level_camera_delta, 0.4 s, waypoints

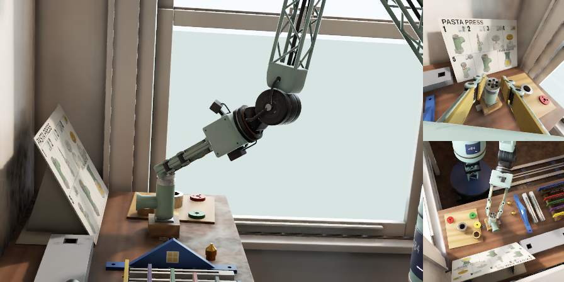R -73 493 1723, -73 57 36, 45 0 89, 46. Camera 674, 2 24 97, 100 -7 0

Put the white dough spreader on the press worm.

R500501500501501500517
